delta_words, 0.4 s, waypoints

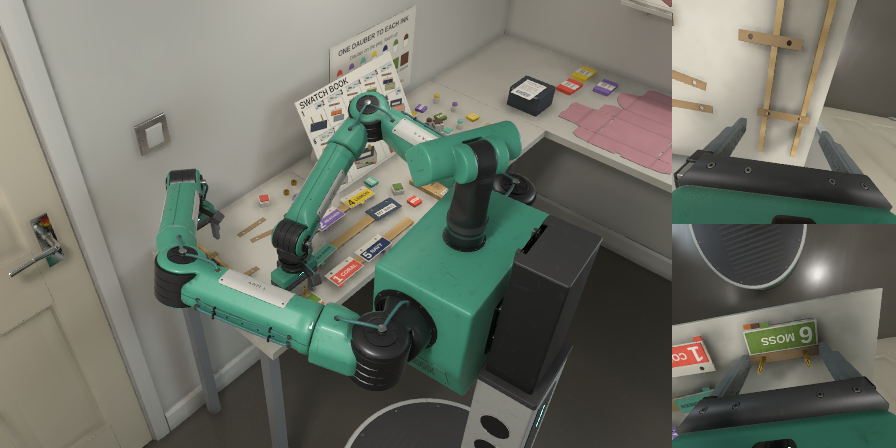R -102 1229 1060, 1 100 0, -68 0 -73, 99. L -361 1185 1202, 1 100 1, -68 1 -73, 106. Base. Camera 2055, 0 68 74, 100 0 0

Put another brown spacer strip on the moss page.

R right 0 tipaway 0 open 11 L right 0 tipaway 0 B500500500
